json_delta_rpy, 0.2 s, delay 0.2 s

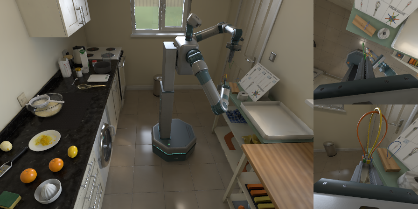R 468 -44 15, 33 84 -43, 93 -36 0, 24. L 478 -31 301, 0 1 -100, 49 -87 -1, 2. Base. Camera -370 -1618 950, 7 81 -58, 100 -8 2

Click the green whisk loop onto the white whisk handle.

{"right": {"grip": 0.11}, "left": {"position": {"x": -5.1, "y": -4.4, "z": -6.2}, "rotation": {"roll": 0.1, "pitch": 0.1, "yaw": 1.1}, "grip": 0.00}}
